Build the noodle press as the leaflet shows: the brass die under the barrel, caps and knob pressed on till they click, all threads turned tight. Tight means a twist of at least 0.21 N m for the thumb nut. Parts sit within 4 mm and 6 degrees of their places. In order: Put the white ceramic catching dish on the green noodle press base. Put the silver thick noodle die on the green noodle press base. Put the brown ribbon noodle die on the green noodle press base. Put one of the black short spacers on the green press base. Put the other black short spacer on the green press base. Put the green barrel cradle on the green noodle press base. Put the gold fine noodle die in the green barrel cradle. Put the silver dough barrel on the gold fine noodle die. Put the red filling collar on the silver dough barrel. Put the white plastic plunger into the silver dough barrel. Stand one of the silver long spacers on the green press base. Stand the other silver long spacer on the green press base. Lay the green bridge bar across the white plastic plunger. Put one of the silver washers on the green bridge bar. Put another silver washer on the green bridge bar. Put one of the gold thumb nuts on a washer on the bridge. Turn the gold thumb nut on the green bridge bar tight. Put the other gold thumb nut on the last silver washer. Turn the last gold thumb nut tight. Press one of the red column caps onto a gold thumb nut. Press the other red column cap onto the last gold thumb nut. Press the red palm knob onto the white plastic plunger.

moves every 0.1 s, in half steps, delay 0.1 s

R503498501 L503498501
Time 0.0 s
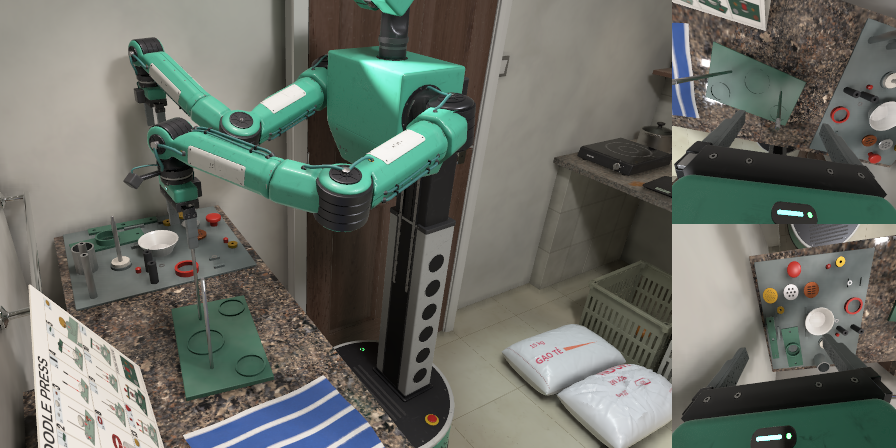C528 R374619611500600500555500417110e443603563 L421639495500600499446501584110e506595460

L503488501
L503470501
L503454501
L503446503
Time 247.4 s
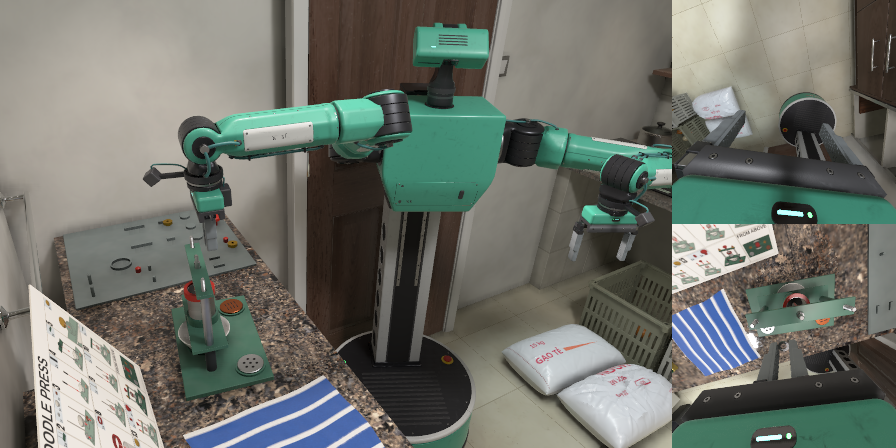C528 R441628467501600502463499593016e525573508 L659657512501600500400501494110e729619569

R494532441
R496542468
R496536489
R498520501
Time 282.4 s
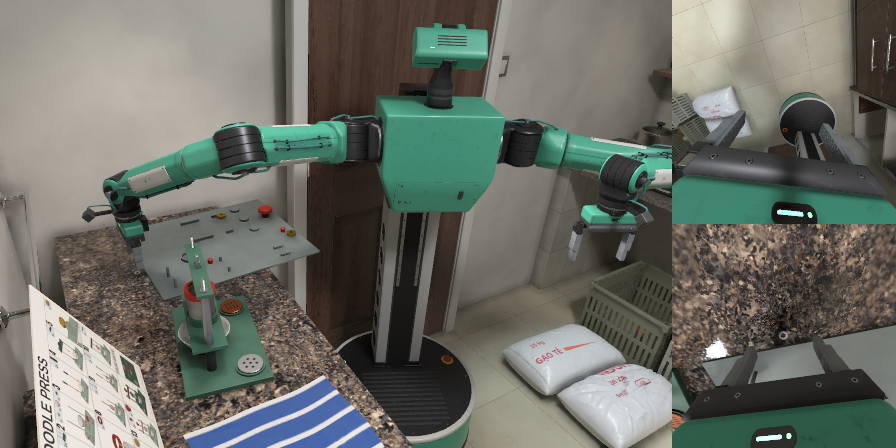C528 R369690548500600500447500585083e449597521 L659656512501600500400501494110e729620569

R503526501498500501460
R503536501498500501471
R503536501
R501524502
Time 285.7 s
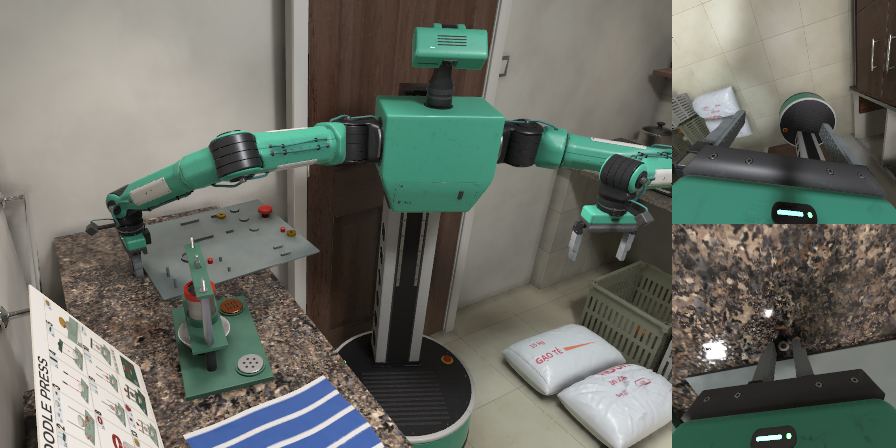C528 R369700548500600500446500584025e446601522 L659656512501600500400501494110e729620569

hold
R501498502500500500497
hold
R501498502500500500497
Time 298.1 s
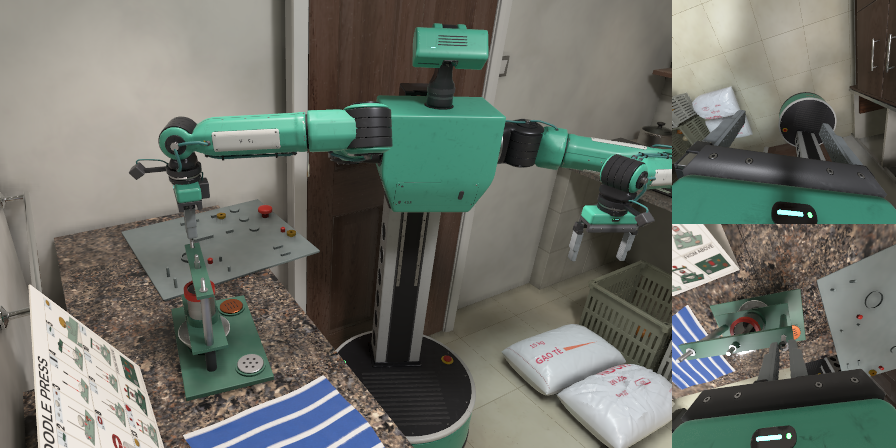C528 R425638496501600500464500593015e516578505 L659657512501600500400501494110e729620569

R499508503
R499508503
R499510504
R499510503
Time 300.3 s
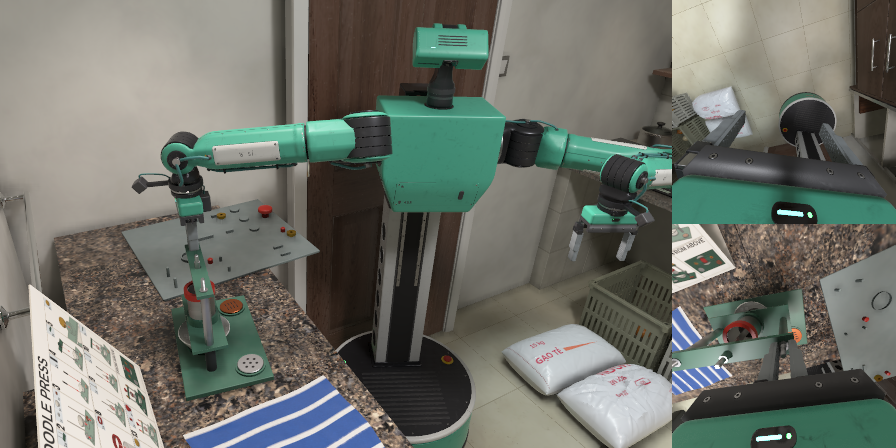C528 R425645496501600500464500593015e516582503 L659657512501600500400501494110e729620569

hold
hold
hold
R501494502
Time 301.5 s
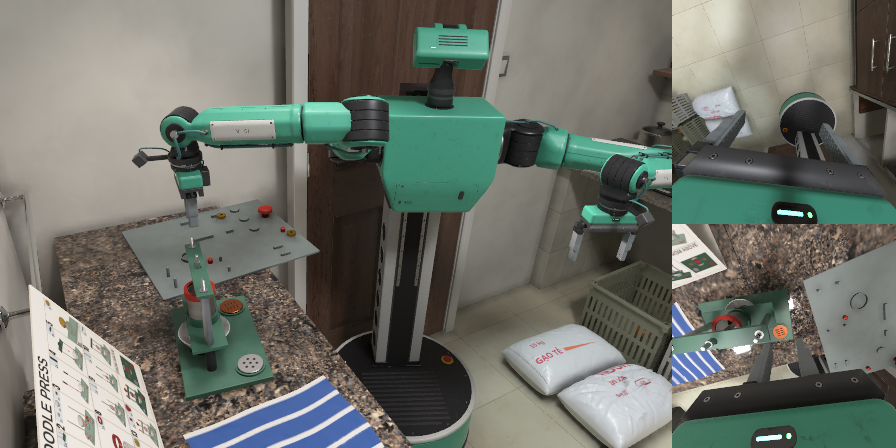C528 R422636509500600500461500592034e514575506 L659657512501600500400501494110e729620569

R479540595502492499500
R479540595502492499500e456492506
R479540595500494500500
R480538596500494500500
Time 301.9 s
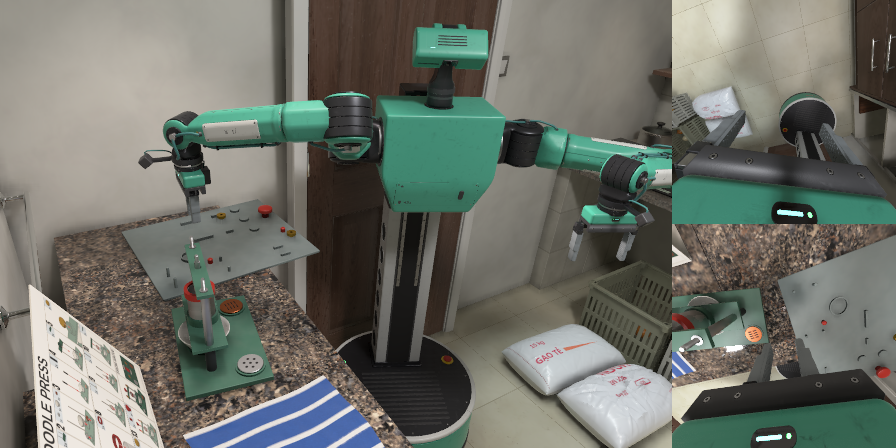C528 R418645529501600500456500590034e505573507 L659657512501600500400501494110e729620569

R479538595500494500500
R479540595501494502500
R479540595501494502500
R481538594500494500500
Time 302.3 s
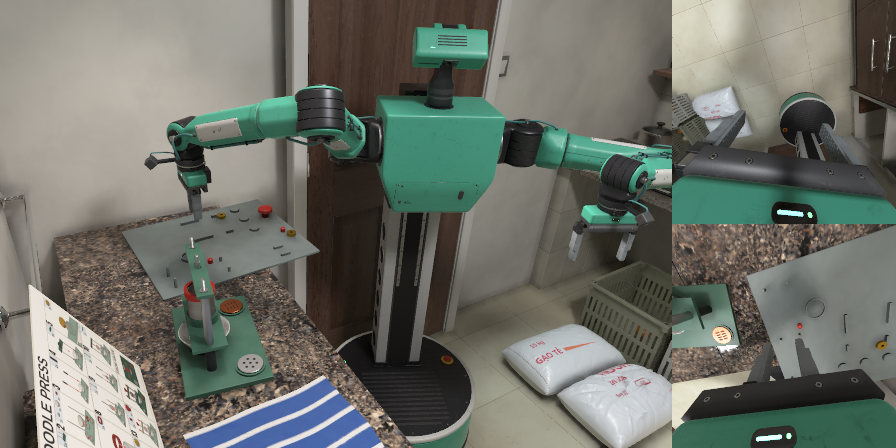C528 R413654550500600500452500588034e491572510 L659656512501600500400501494110e729620569

R481538594500494500500
R479540595502494499500
R481544592502494499500
R481548588501494502500
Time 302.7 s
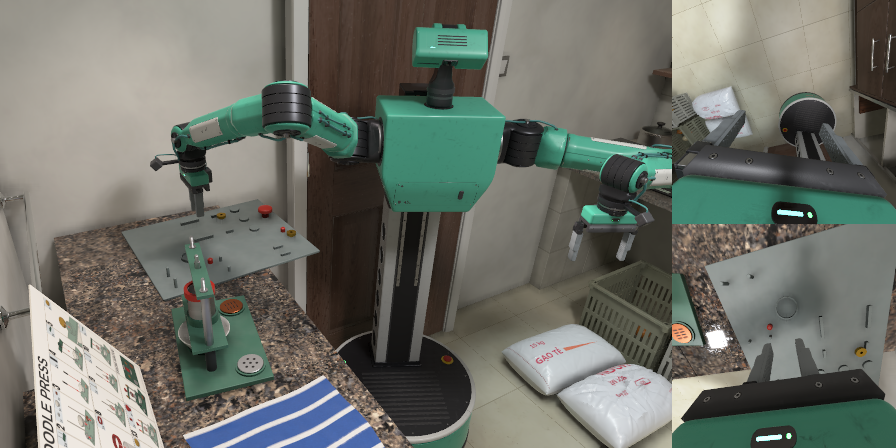C528 R408665572501600500447500585034e468573518 L659656512501600500400501494110e729620569

R483556581501494502500
R487564571500496500500
R491564551500498500500
R494560533500498500500
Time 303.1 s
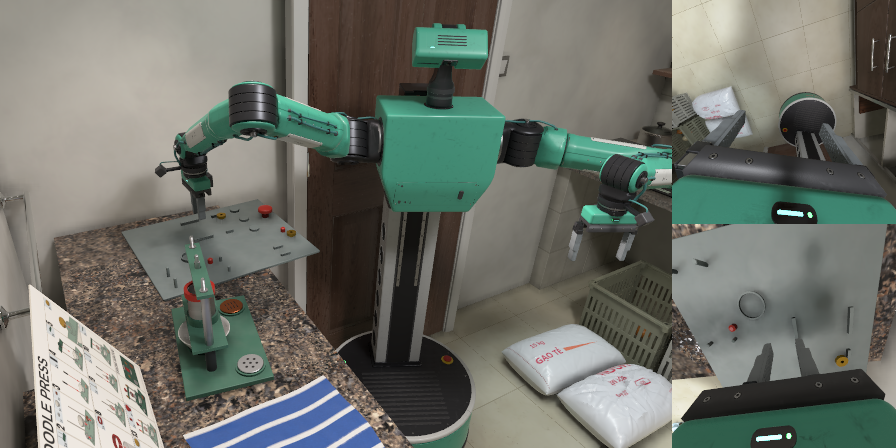C528 R405676587500600500444500583034e454576525 L659656512501600500400501494110e729620569

R497546518
R500532508
R501516504
hold
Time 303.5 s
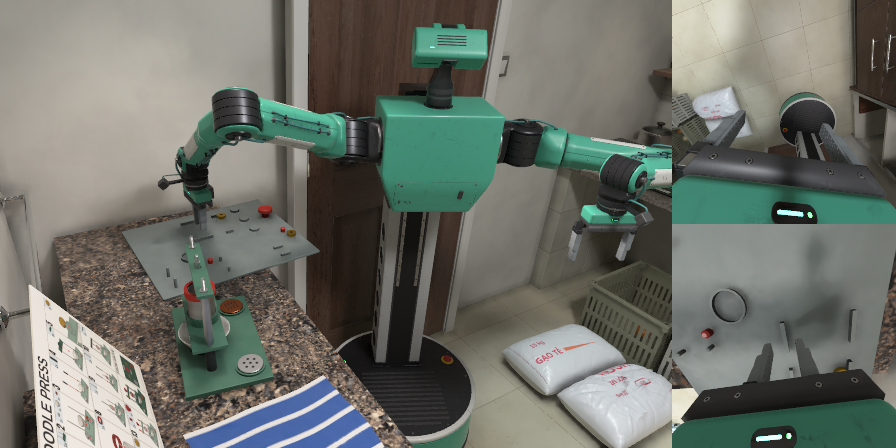C528 R403687592501600500443501582034e447580529 L659656512501600500400501494110e729620569

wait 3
R503498501
hold
R503498501
hold
hold
R501502502500500500497
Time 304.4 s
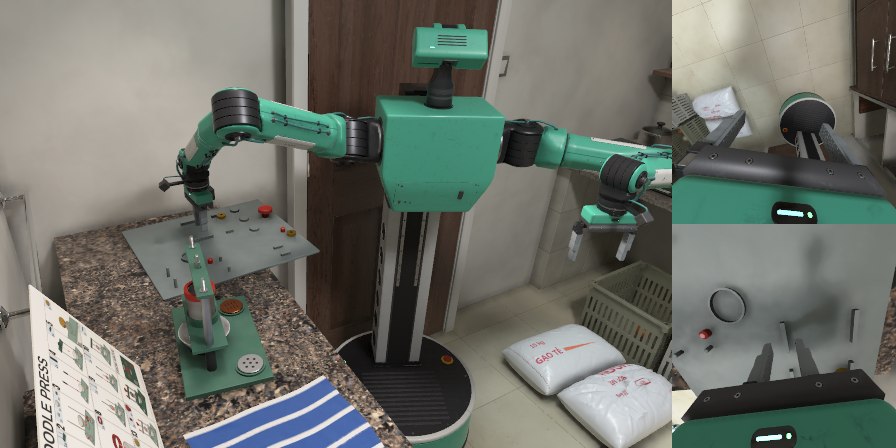C528 R404687592500600500443500582034e446580529 L659656512501600500400501494110e729620569

R498512501
R496522499
R496530499
R496534499
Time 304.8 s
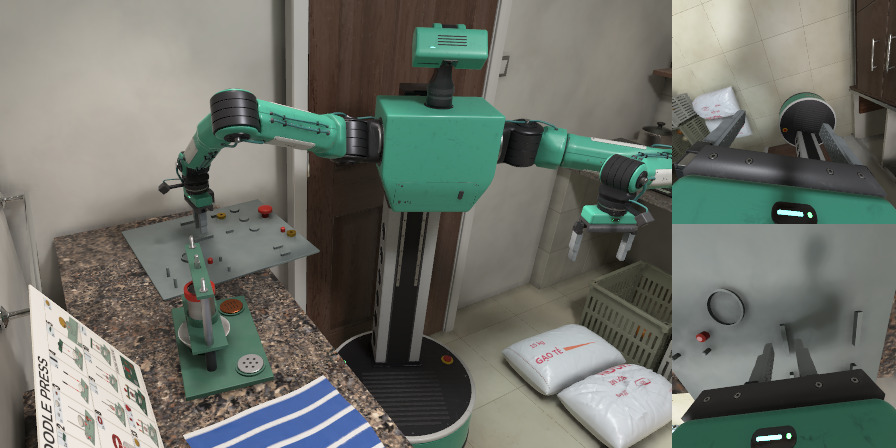C528 R403691591501600500443500582031e444582530 L659656512501600500400501494110e729620569

R496530501
R500522500
R501510502
hold
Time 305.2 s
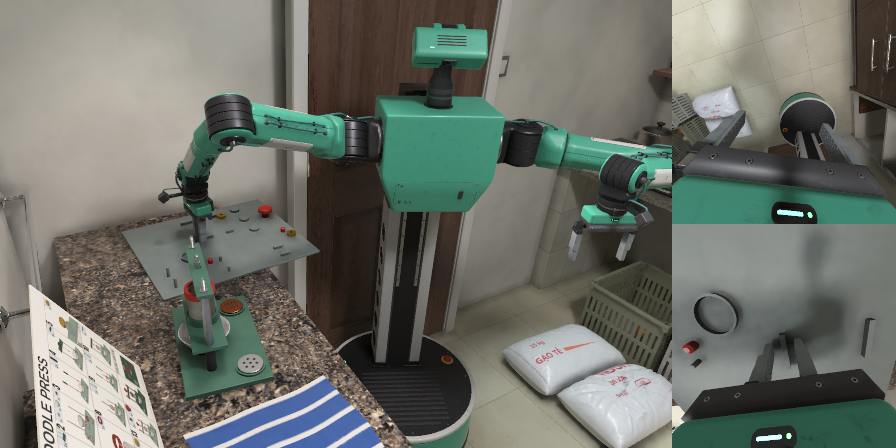C528 R402697591501600500443500582031e442584532 L659656512501600500400501494110e729620569

R503500501
hold
R501498502501500502469
hold
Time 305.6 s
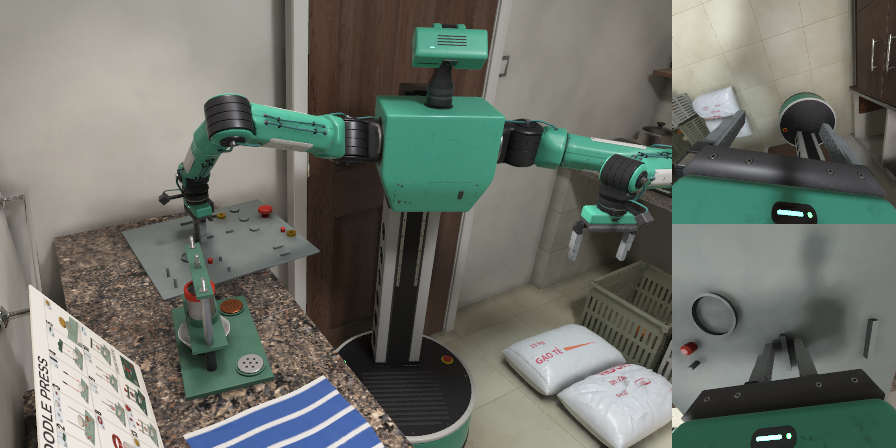C528 R403698591500600500443500582031e442584532 L659656512501600500400501494110e729620569

hold
hold
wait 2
R498498501
R493498498
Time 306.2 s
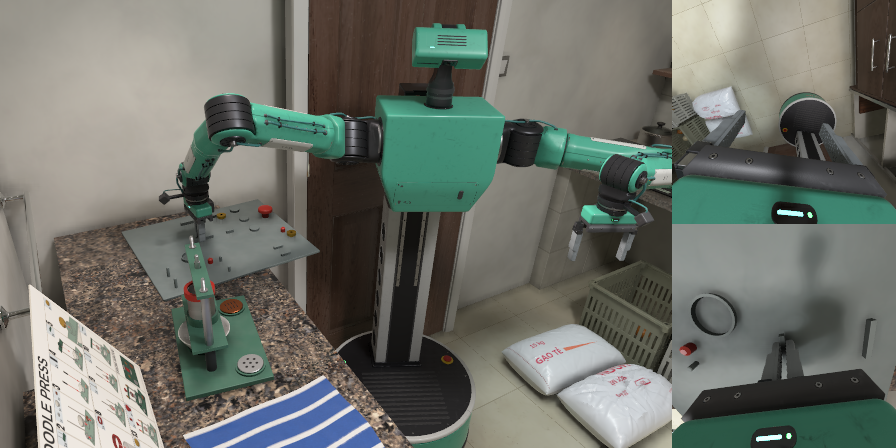C528 R402697591500600500443500582008e442584532 L659656512501600500400501494110e729620569

R486498496
R479498494
R473500494500502500500
R468500491
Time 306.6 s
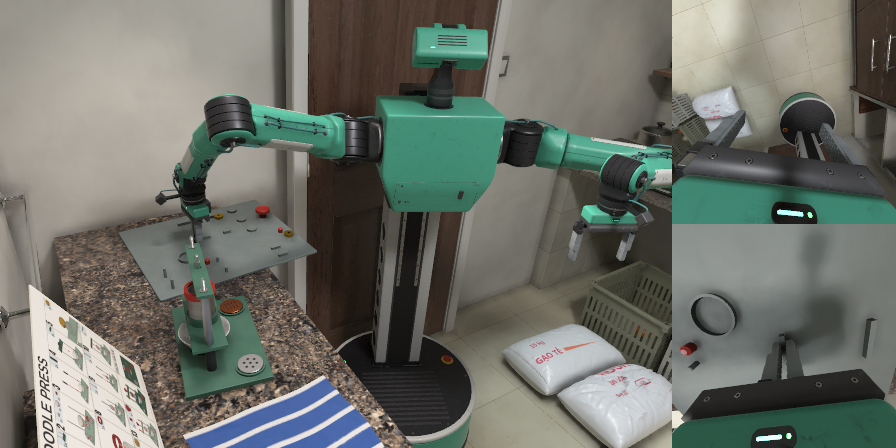C528 R400697590500600500443500582008e442585532 L659656512501600500400501494110e729620569

R463500490
R458500488501504502500
R454500487
R453500485499504503500
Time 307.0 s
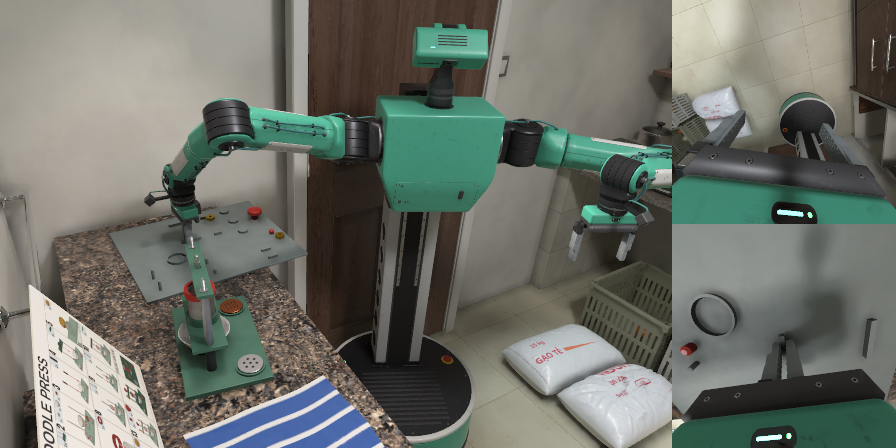C528 R393697587501600500445500583008e441587532 L659656512501600500400501494110e729620569

R454500487
R452500488
R452500486499502503500
R453500485499504504500
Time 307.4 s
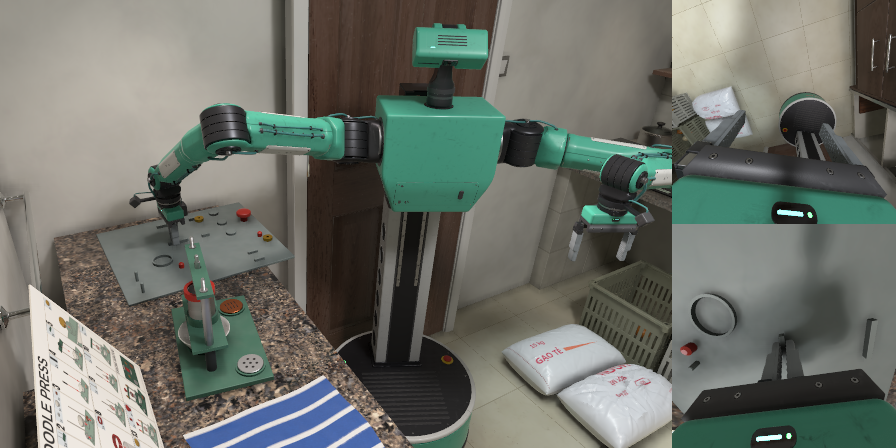C528 R384697584502600500446501584008e439590533 L659657512501600500400501494110e729620569

R453500485
R453500485
R454500487497502505500
R457500488497504505500
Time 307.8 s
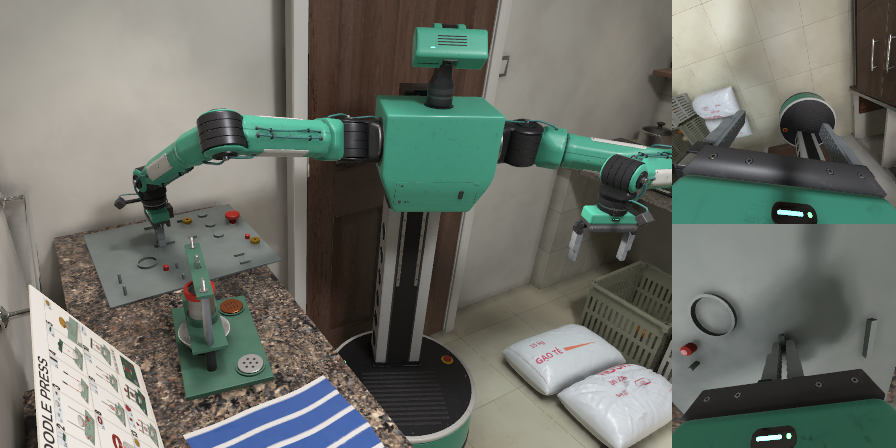C528 R375697581502600501447500585008e437593534 L659656512501600500400501494110e729620569

R458500486
R460500487
R463500489499502504500
R467500489
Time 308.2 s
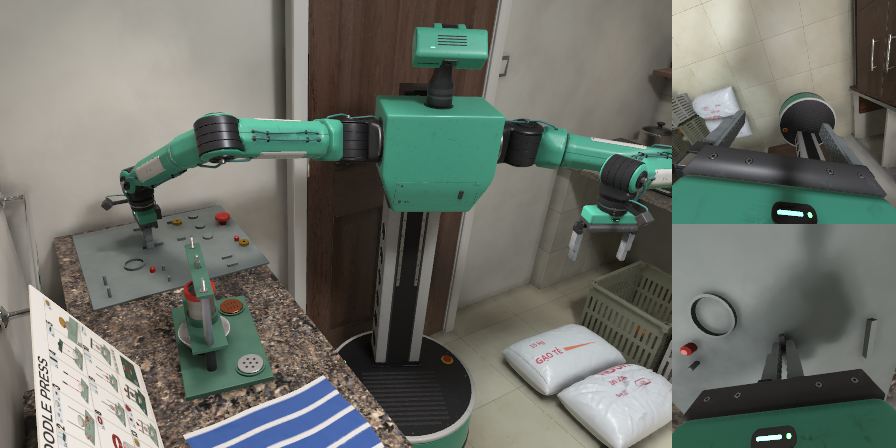C528 R367697578501600501449500586008e434596536 L659656512501600500400501494110e729620569

R473500494499502503500
R477500495
hold
R491500499499502504500
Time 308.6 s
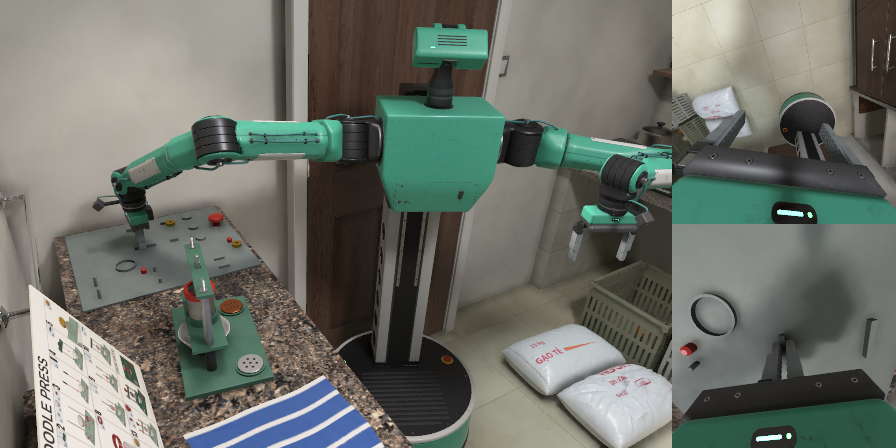C528 R362697577502600501449500586008e432598537 L659656512501600500400501494110e729620569

hold
hold
hold
R499500503500500500500
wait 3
R501498502
hold
hold
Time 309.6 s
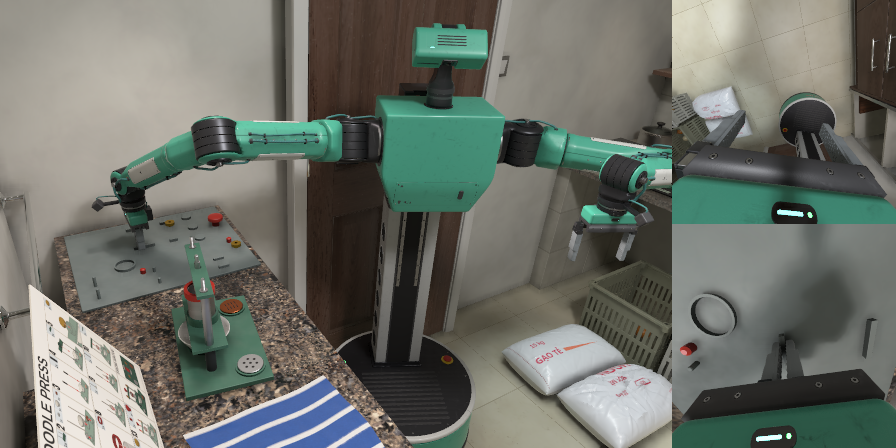C528 R362697577501600501449500586008e432598537 L659656512501600500400501494110e729620569

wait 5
R501498502500500500540
R501498502500500500540
R501498502500500500538
hold
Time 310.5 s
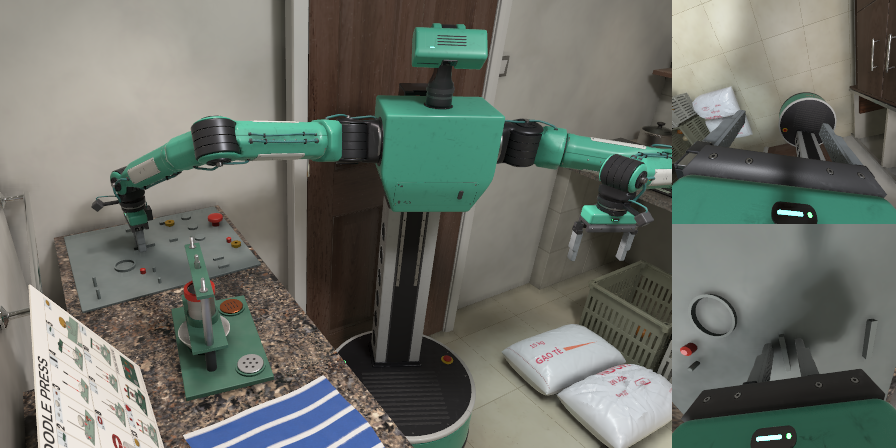C528 R362697577501600501449500586044e432598537 L659656512501600500400501494110e729620569

R503496501
R500482500499502503500
R497466503499504503500
R503460522499510503500
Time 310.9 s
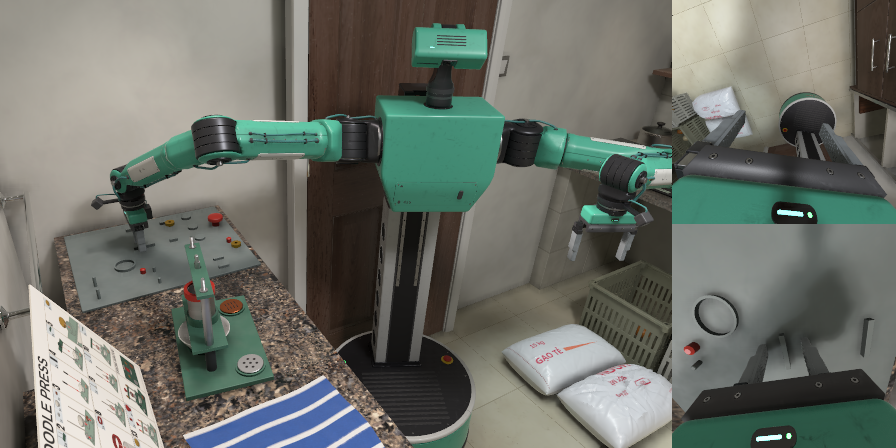C528 R362694577500600500450500587049e433597537 L659656512501600500400501494110e729620569

R513466548499518503500
R522478571498526501500
R524488585500532500500
R526492588500534500500
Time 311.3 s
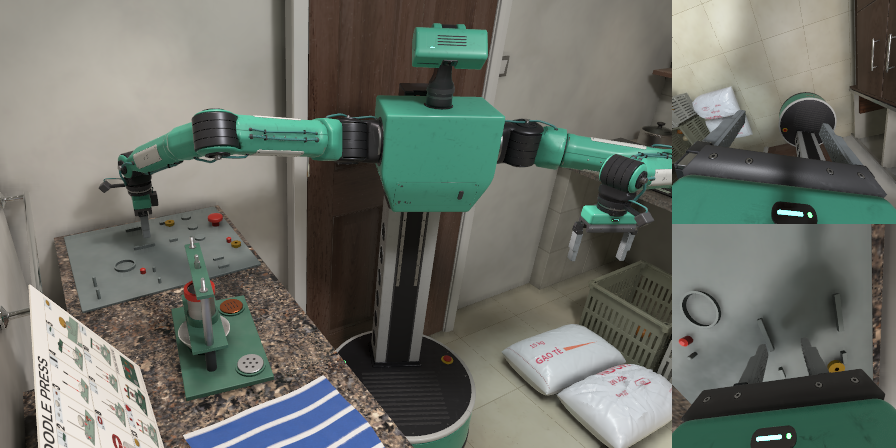C528 R365689590500600500467500594049e432595540 L659656512501600500400501494110e729620569

R525492586500534500500
R524492576500530500500
R521494567500526500500
R516494552500518500500
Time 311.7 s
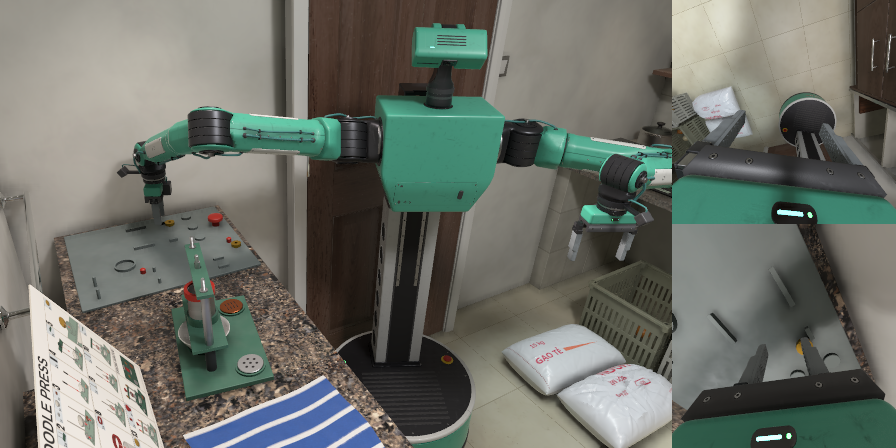C528 R370688607500600499490501599049e427595546 L659656512501600500400501494110e729620569

R511496536500512500500
R506498519500508500500
R502498508
hold
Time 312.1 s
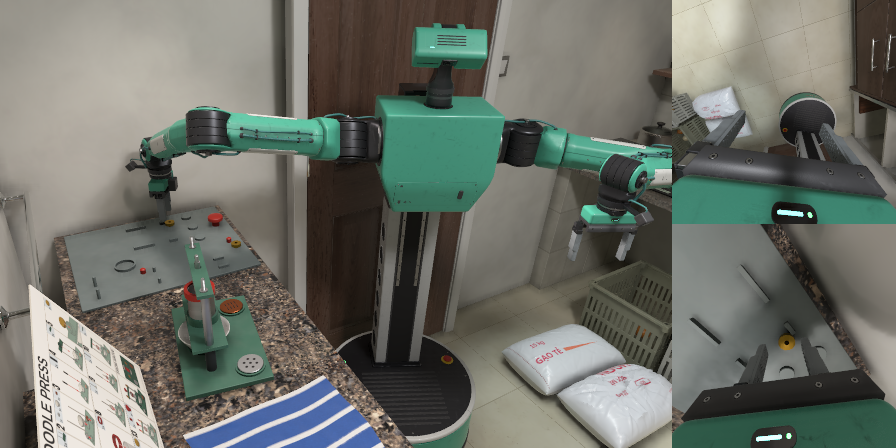C528 R371688612500600499496501600049e426596548 L659656512501600500400501494110e729620568

hold
R508502506500504500500
R515510508500510500500
R515524508500510500500
R510538505500506500500
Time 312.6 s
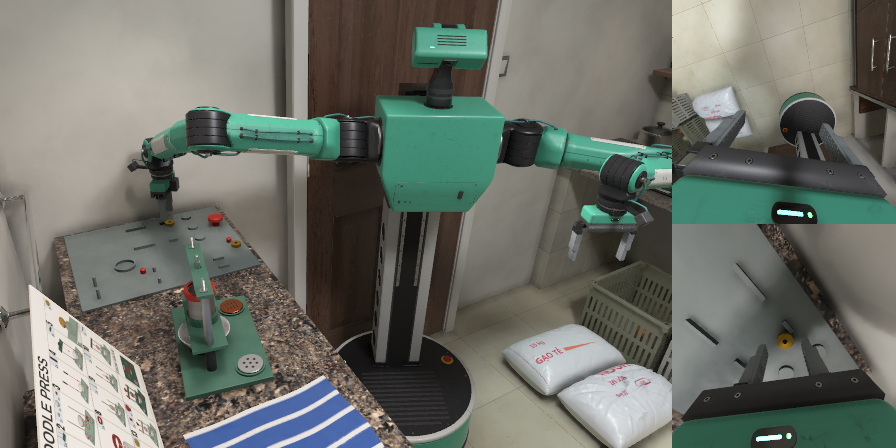C528 R373689612500600500500500600049e426596548 L659656512501600500400501494110e729620568

R506538505
R501530502
R501514502
hold
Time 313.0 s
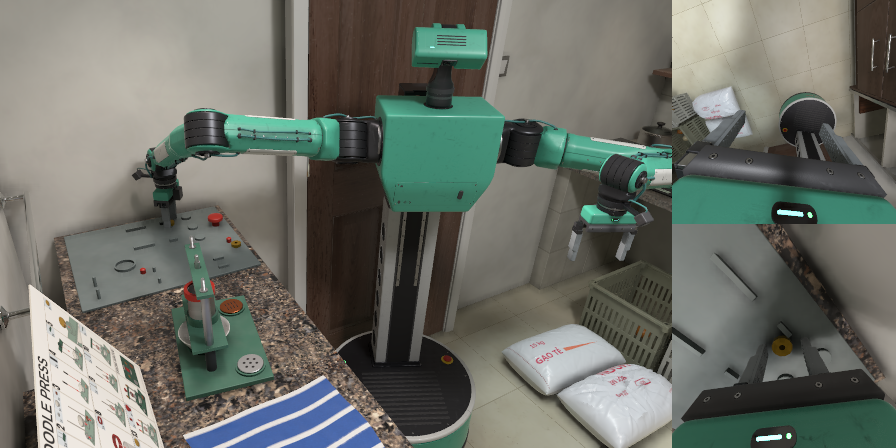C528 R374697613500600500502500600049e424598550 L659656512501600500400501494110e729620569

hold
hold
R501498502
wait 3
R500498500500502500460
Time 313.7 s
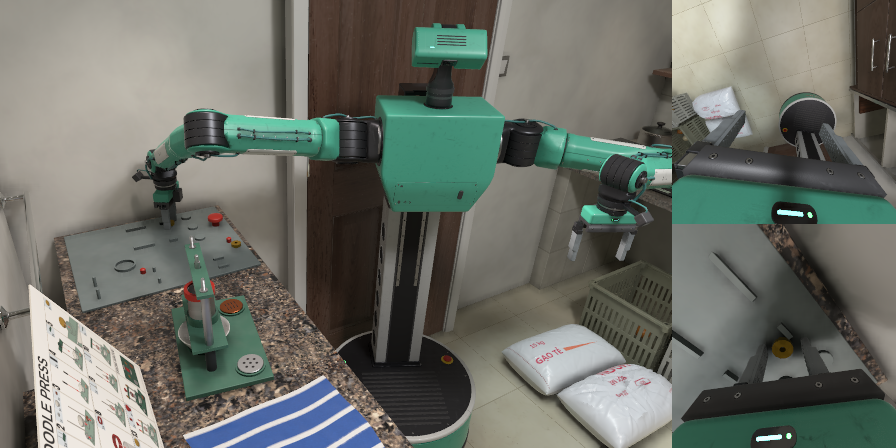C528 R374697613500600500502500600049e424598550 L659656512501600500400501494110e729620568

R499498498500502500460
R499498498500500500460
hold
hold
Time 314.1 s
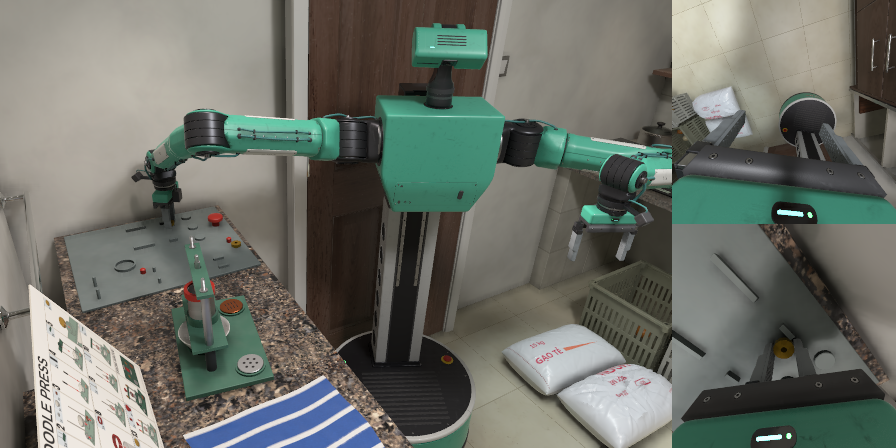C528 R373697612500600500503500600029e425598550 L659656512501600500400501494110e729620568

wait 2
R503478501
R503458497500498500500
R505450475500488500500
R507452454500478500500
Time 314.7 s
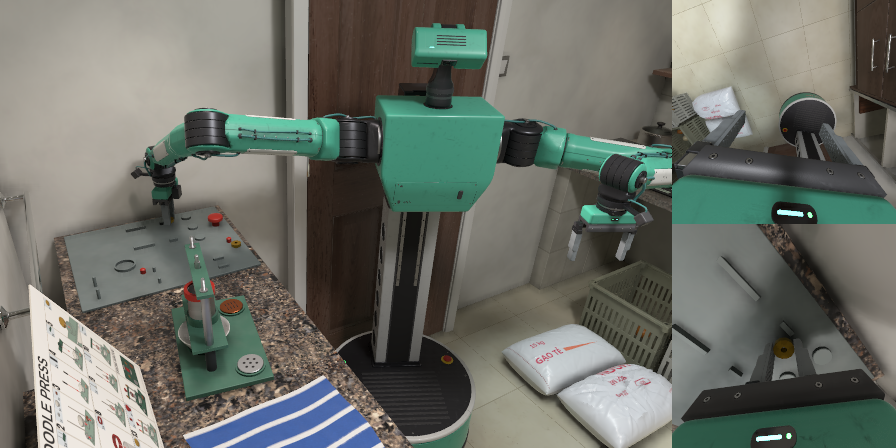C528 R373693612500600500502500600029e426597548 L659656512501600500400501494110e729620568

R509458434500470500500
R508464424500464500500
R509466422500462500500
R509466422499464498500e546480452
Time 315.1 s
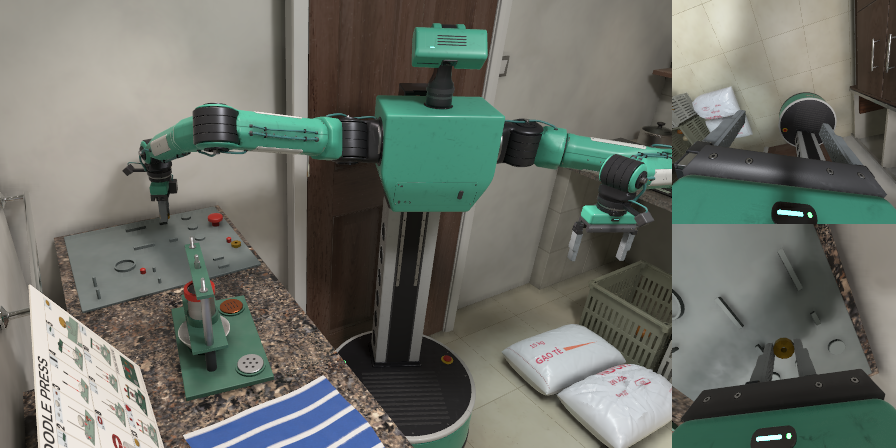C528 R375684598499600500481500598029e434591538 L659656512501600500400501494110e729620568

R509466422499464498500e548482453
R509466422500462500500
R511466421498462501500
R513466421498464501500
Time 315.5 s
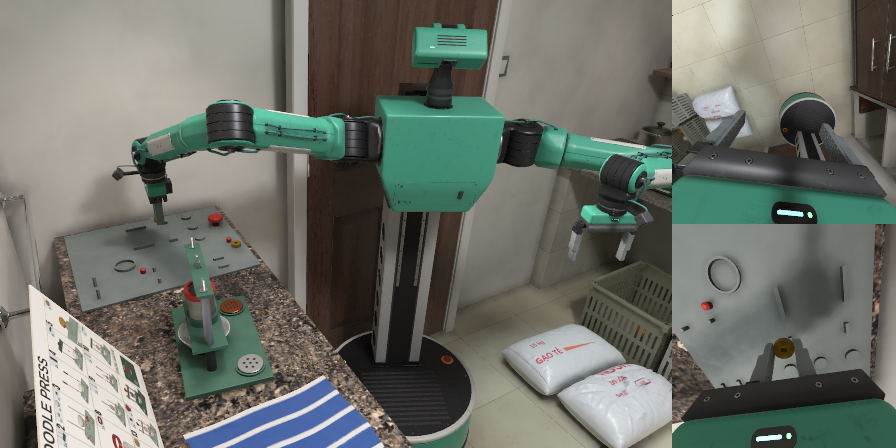C528 R377677581499600501454499589029e444586529 L659656512501600500400501494110e729620569

R515466420500464500500
R517466421499464498500
R519464421499462498500
R522466422500462500500
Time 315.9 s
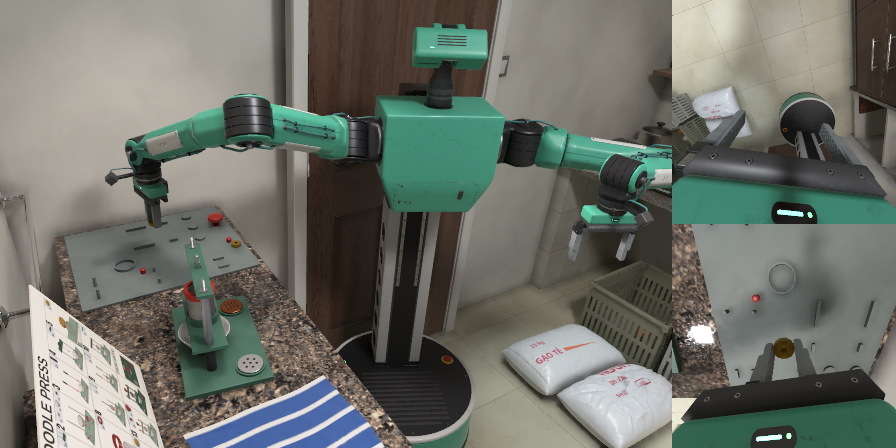C528 R380670563499600500431500573029e455581522 L659656512501600500400501494110e729620569

R524466421500464500500
R527466420500464500500
R529464418500462500500
R529466420499464498500
